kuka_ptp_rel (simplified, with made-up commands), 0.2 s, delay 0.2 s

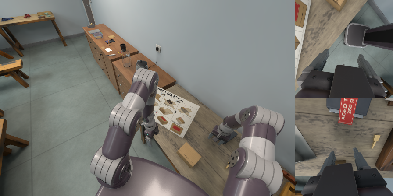R joints 8 65 1 88 -2 26 11, 507 -257 126, -1 -1 -100, -30 -96 2, 59. L joints -1 52 9 122 -102 -14 11, 339 130 141, -11 -24 -96, -99 5 10, 94. Torso joints 859. Base. Camera 15 32 934, 61 27 -75, 41 -91 0

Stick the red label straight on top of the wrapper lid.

R: PTP_REL {A1 1.19, A2 5.06, A3 -2.42, A4 -8.65, A5 0.62, A6 6.22, A7 4.27}
R: GRIP(62.0)
L: PTP_REL {A1 0.01, A2 -0.06, A3 0.07, A4 0.01, A5 0.12, A6 0.01, A7 -0.14}
